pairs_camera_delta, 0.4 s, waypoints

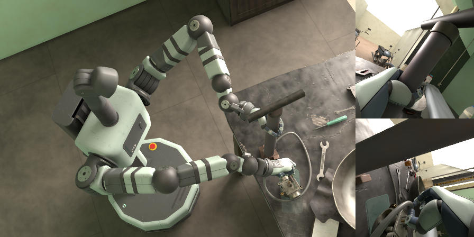R 408 203 1590, 51 57 65, 83 -51 -21, 1, tips 14 28 91, 16 45 92, 6 38 55, -8 35 49. L 328 50 1427, 37 85 -37, -91 41 3, 0, tips 13 -32 102, 17 -48 103, 4 -38 101, -10 -42 100. Camera 2584, -15 -38 -91

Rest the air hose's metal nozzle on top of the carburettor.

R: position x=+2 y=+0 z=+5 rotation rx=+0.1 ry=+0.3 rz=+0.9 grip=-1 thumb thumb_x=+1 thumb_y=+5 thumb_z=-2 index index_x=+1 index_y=-4 index_z=-2 middle middle_x=+0 middle_y=+0 middle_z=+0 ring ring_x=+0 ring_y=+0 ring_z=+0 | L: position x=-1 y=-1 z=-1 rotation rx=+0.0 ry=+0.2 rz=+0.3 thumb thumb_x=+3 thumb_y=-21 thumb_z=-9 index index_x=+0 index_y=+10 index_z=-3 middle middle_x=+0 middle_y=+1 middle_z=-1 ring ring_x=+0 ring_y=+4 ring_z=-1
